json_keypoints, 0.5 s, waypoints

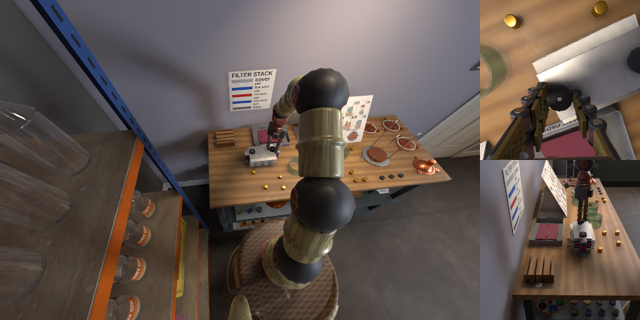R 569 -225 118, -1 0 -100, 58 81 0, 33. Base. Camera 46 165 927, 52 -19 -83, -34 -94 0
{"arm": {"points": [570.0, -225.0, 238.3, 553.5, -246.5, 118.4, 584.5, -203.0, 118.3]}, "base": [0.0, 0.0, 0.000]}

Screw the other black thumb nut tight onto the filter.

{"arm": {"points": [569.8, -225.8, 238.4, 553.5, -239.2, 118.5, 584.2, -211.1, 118.4]}, "base": [0.3, 0.0, 0.000]}
